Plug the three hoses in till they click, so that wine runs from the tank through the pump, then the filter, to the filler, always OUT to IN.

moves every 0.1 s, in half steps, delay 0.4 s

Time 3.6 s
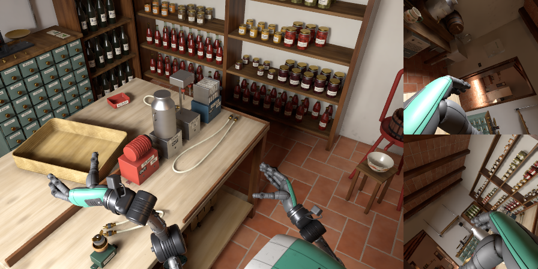C539 R546705446406483529533475591096t515488623i521606624m504606625r487607622l472604602e630790397 L419651404452487587586475544096t515512623i521394624m504394625r487393622l472396602e473730403

hold
R501492498e484504497 L500494496e509492500
R502476496502500501500e458504486 L501478494e524476501
R501458494e440494473 L501460489502500501500e538456496
R502444492e435478468 L503446490e542442492
R503438495e436466471 L502438492e539436488
R503444499e449464473 L501444498e533442487
R501452503e460462472 L498450504e529448487
R500458504500502500500e469462472 L499458506e526456488
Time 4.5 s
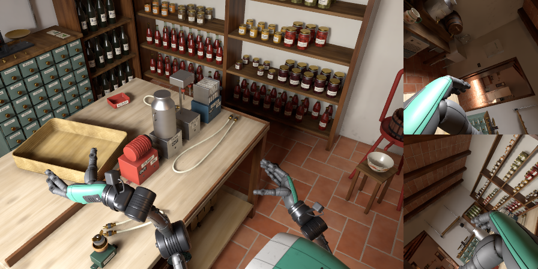C539 R546697444406483529532474591096t515488623i521606624m504606625r487607622l472604602e620789394 L419643402452486587587475543096t515512623i521394624m504394625r487393622l472396602e479722402

R500460504e471462472 L500458504e523458489
R501462503e471464472 L499462502e523460489
R501464503e466464470 L500464504e525460490
R500474504498500499500e468468462 L501474507498500499500e529468492
R500490504e469484467 L500488509e524482496
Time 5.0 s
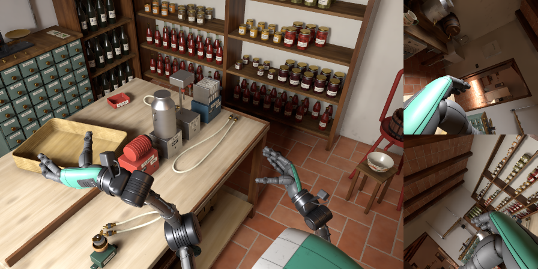C539 R546686445406483529533474591096t515488623i521606624m504606625r487607622l472604602e611781389 L419632403452486587587475543096t515512623i521394624m504394625r487393622l472396602e485711400

R500500504 Le516494499
R498506504 L498504504
hold
hold
hold
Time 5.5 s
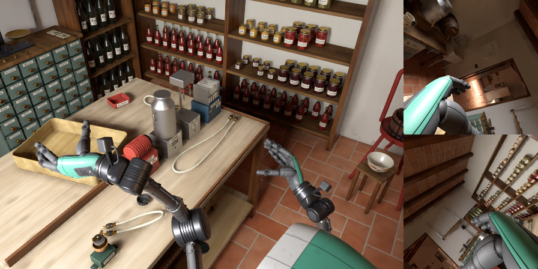C539 R546680445406483529532474591096t515488623i521606624m504606625r487607622l472604602e603773381 L419625404452487587586475543096t515512623i521394624m504394625r487393622l472396602e491703398

hold
L504494497501500503500e489502499
L506488501504500506500e480508499
L510482503504502511500e470514498
L519476507505504516500e455524496
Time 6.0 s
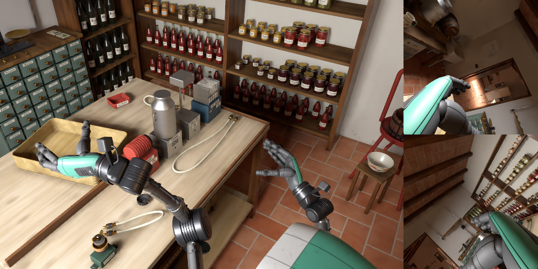C539 R546680446406484529532474591096t515488623i521606624m504606625r487607622l472604602e603773380 L418626404452487587586475544096t515512623i521394624m504394625r487393622l472396602e492703398

L530472512503506521500e439534492
L541474525500508527500e427542486
L554482544494514530500e421542479
L566496566486518533500e412548470
L578520585477522533500e407548458
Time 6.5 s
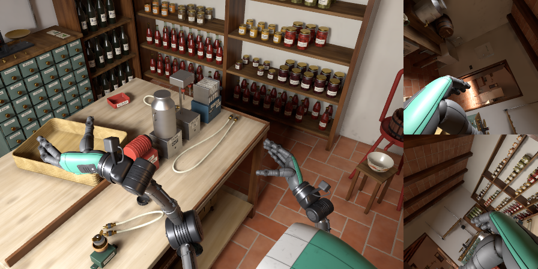C539 R546680446406484529532474591096t515488623i521606624m504606625r487607622l472604602e602773381 L421622405455480587589481542096t515512623i521394624m504394625r487393622l472396602e486706397

L584554606466524532500e403552448
L581590620456526530500e406550438
L573636628445528522500e407546427
L561674621437526516500e412536416
L543710604428520509500e419528411
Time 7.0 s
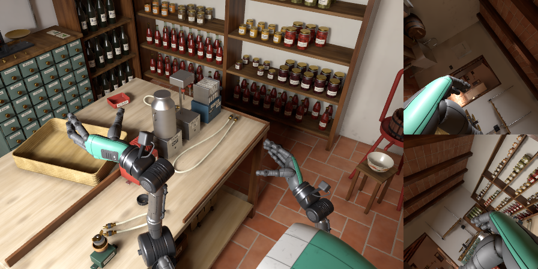C539 R546680446406484529532474591096t515488623i521606624m504606625r487607622l472604602e603773381 L438622420472481594595509530096t515512623i521394624m504394625r487393622l472396602e466717391

L522734578425516503500e429520409
L504744546423510498500e437512411
L490738515426504492500e448502416
L479720488429498490500e458494423
L476692468438494490500e469490436
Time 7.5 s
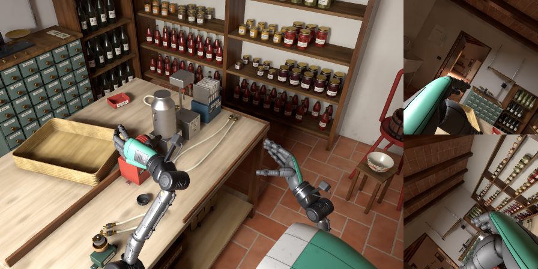C539 R546680446406484529532474591096t515488623i521606624m504606625r487607622l472604602e603773380 L454664449491527596595531500096t515512623i521394624m504394625r487393622l472396602e444727373

L475656456448492492500e476490446
L479618456459492493500e484492461
L486578466471494495500e490492475
L494540481484496497500
L497514492
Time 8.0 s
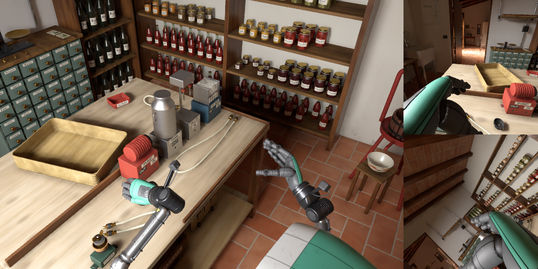C539 R546680446406484529532474591096t515488623i521606624m504606625r487607622l472604602e603773381 L450720448495575565597519485096t515512623i521394624m504394625r487393622l472396602e432728353

hold
L500498500
hold
hold
hold
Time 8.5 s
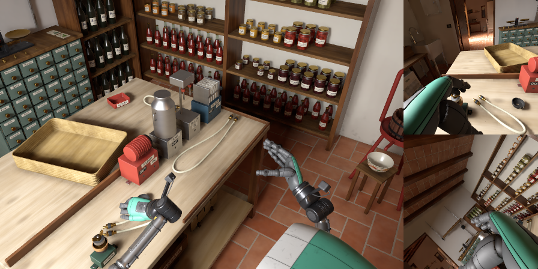C539 R546680445406484529532474591096t515488623i521606624m504606625r487607622l472604602e602773381 L448735442496586551598514486096t515512623i521394624m504394625r487393622l472396602e429727347

hold
L500496500
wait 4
Li499500500m500513500r500505501
Li496500500m500539491r500528499l501515506
Li495500500m501556468r501560477l505546502
Li496500500m502546454r502558452l507563477
Lm502522460r505533448l506546454
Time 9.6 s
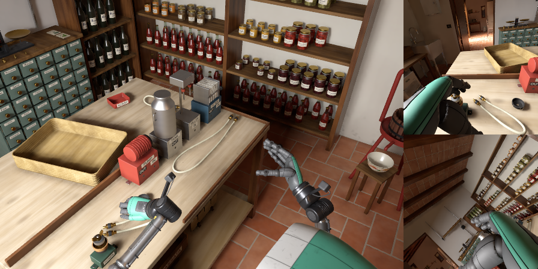C539 R546680446406484529532474591096t515488623i521606624m504606625r487607622l472604602e602773381 L447735442496586551598514486096t515512623i521394624m504394625r487393622l472396602e429727347

Lr503507468l504518458
Lr500500489l500500480
Lr500500497l501500497
R507504499498502499500t500504501i500496501m500496500r500496500l500497502 Lt500496501i499509501l501500497
R521518502493506492500t500510501i500490501m500490500r500490500l500493504e537500502 Lt500490501i499515501
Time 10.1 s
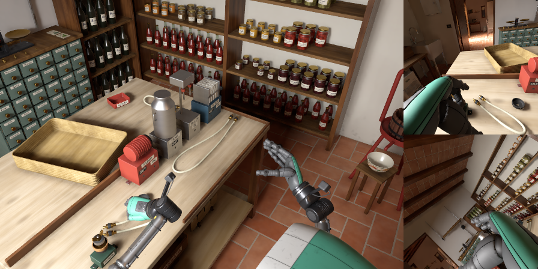C539 R546680446406484529532474591096t515488623i521606624m504606625r487607622l472604602e602773381 L447735442496586551598514486072t515512623i516395624m506456581r490460578l478461582e429727347

R537534502487510485500t500510501i500488501m500488500r500488500l500491504e575496506 Lt500489501i500516496
R554546504484514479500t500512500i500488500m500488500r500488500l501491504e602490506 Lt500489500i500513490
R563554504481516475500t500512500i500489500m500488500r500488500l501492503e593490497 Lt500489495i501512483
R566556506480516472500t500512500i500489500m500488500r500488500l500491502 Lt500488488i501510487
R564558507478516471500t500513500i500489500m500488500r500488500l500487501 L500500500t500488483i501510493
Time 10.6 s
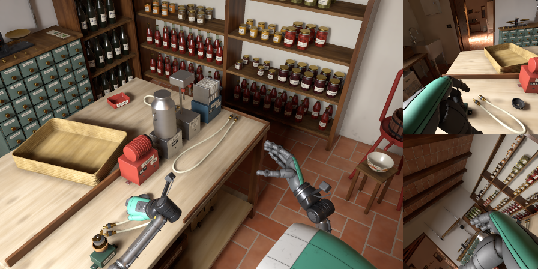C539 R548681446406486531534476591094t515493624i521600625m504602625r488602622l472601604e605774380 L447735442496586551598514486062t515508624i515404625m506456574r490460566l479461560e429727347

R565560508478518471500t500512500i500489500m500488500r500488500l500487500 Lt500491487i500503499
R565558508478518471500t500510500i500488500m500488500r500488500l500488500 Lt501490493i501504500
R565558508478518471500t500508500i500494500m500495500r500495500l500494500 Lt500495499i501506498m500500499r500500499
R564558509480518472500t500502500i500496500m500496500r500496500l500496500 Lt500500499i500501500m499500500r499500500
R563560509480518472500t500503500m500498500 Lt500498499i500502500m499500500
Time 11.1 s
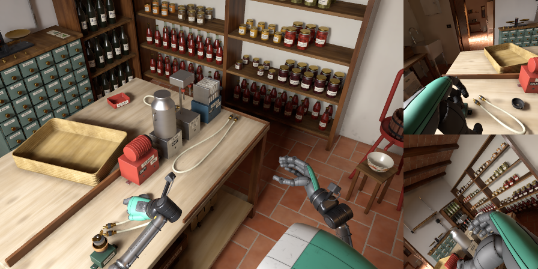C539 R563696448411511544541482589056t515511624i521582626m504582625r488582622l473585609e625772379 L448735442496586551598514485032t516488613i516425608m506456574r490460566l479461560e429727347

R563560509478518471500t500504499i500495499 Lt501490497i501509497m500500498r500499498l500499498
R563558509478518471500t500501500i500499500 Lt501498500i500499500m501500500r500499500l500499500
R564558509478518471500t500501500e544484484 Lt501500501r500500501l500500501
R564560511477518473500e545486482 Lt500503501i499494502
R564560511480518472500
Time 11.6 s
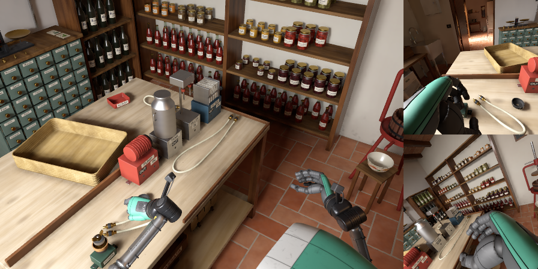C539 R580712450424539552552487585034t515522624i521571626m504571625r488571622l473573609e637771375 L448735442496586551598514485022t516480606i517429607m506456574r490460566l479461559e429727347

R564560511480518472500
R564560511480518472500
R559558511479518474500
R555554511480516477500
R545542509483512480500
